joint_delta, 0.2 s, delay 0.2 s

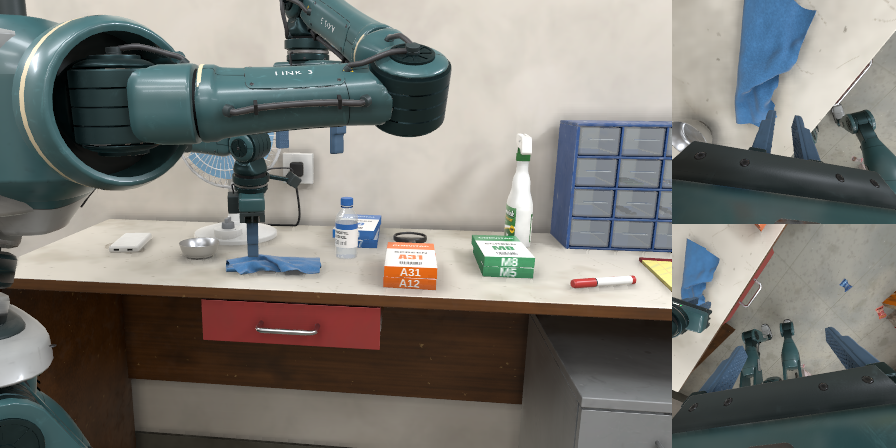R joints 92 43 -63 114 -76 115 -106, 380 -171 395, 0 0 -100, 0 -100 0, 110. L joints 78 22 -90 97 71 -92 38, 454 67 170, 9 12 -99, -60 -78 -15, 24. Torso joints 375. Base. Camera -247 -827 469, 71 67 -22, 69 -72 1

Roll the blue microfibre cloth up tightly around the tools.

L500522501524508505502500 B500500500
